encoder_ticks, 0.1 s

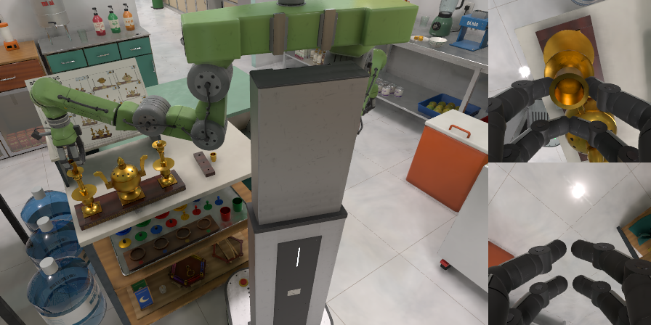R joints 44 -15 53 91 119 156 7, 388 -464 206, 22 -10 -97, 42 91 0, 3, tips 19 -10 146, 18 10 146, -18 10 147, -18 -10 147. L joints 75 6 86 18 125 142 -128, 209 665 250, 0 0 -100, 100 4 0, 22, tips 20 18 146, 18 -20 146, -18 -5 141, -18 5 141. Torso joints 771. Base. Camera -758 267 901, 78 -14 -61, -20 -98 -3
2549,1878,2654,3081,3398,3818,2127,3,19,-10,146,18,10,146,-18,10,147,-18,-10,147,2899,2120,3026,2249,3467,3664,596,22,20,18,146,18,-20,146,-18,-5,141,-18,5,141,771,0,0,2048

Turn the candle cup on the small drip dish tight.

2549,1879,2653,3081,3398,3818,2128,4,19,-10,147,18,10,146,-18,10,146,-18,-10,147,2899,2113,3042,2234,3474,3648,521,6,18,-11,132,21,20,123,-18,18,126,-18,-18,127,771,0,0,2048
